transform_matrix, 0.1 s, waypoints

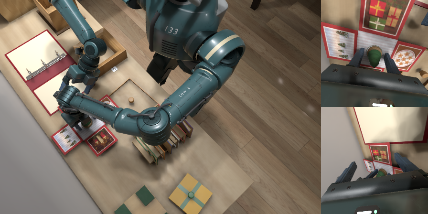R 467 -86 81, 67 3 -74, -74 -4 -67, 110. L 496 18 30, 1 0 -100, -100 -7 -1, 58. Base. Camera 494 489 993, -25 -33 -91, -79 62 -1
right matrix: 0.049 -0.743 0.667 0.467 -0.999 -0.039 0.031 -0.086 0.003 -0.668 -0.744 0.081; gripper: 0.110
left matrix: 0.065 -0.998 0.006 0.496 -0.998 -0.065 0.004 0.018 -0.003 -0.006 -1.000 0.030; gripper: 0.058
base: 0.000 0.000 0.000

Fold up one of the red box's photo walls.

left matrix: 0.059 -0.998 0.016 0.497 -0.964 -0.062 -0.259 0.016 0.260 0.000 -0.966 0.031
base: 0.001 -0.001 0.000
